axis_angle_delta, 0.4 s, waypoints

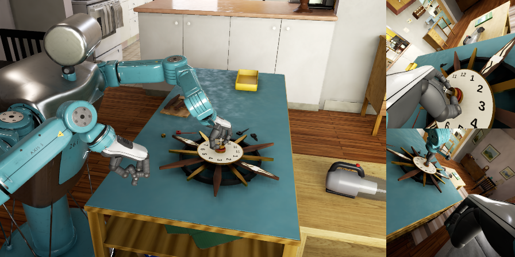R 499 -264 162, 0 0 -100, 91 42 0, 0, tips 21 44 80, 17 48 125, 6 43 74. L 664 121 58, 0 0 -100, -53 -85 0, 11, tips 18 -28 107, 18 -64 108, 7 -45 62. Base. Camera 771 -873 655, -18 87 -47, 98 21 1

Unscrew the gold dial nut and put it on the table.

right position: 0.0 0.0 -0.1; rotation: 0.80 0.47 0.38 0.1; thumb: 0.1 0.1 0.1; index: 0.0 0.0 0.0; middle: 0.0 0.1 0.1
left position: -0.1 0.0 0.4; rotation: 0.01 -0.03 1.00 17.1; gripper: 0.0; thumb: -0.1 -0.6 -0.3; index: 0.1 0.9 -0.5; middle: 0.0 0.0 0.0
base: 0.0 0.0 0.0
